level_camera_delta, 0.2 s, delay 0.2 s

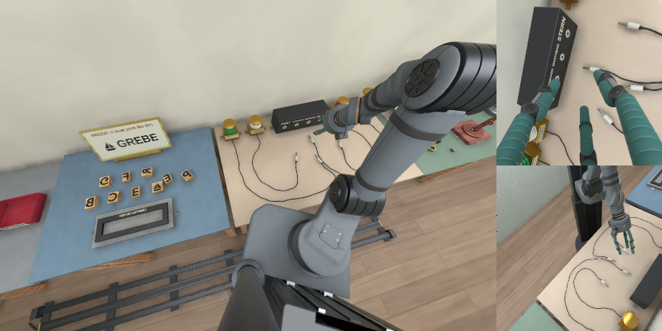R 346 603 515, 8 85 52, 94 11 -31, 64. Base. Camera 795, 0 89 46, 100 0 0

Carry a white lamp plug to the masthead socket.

R525538498500489509484 B500500500
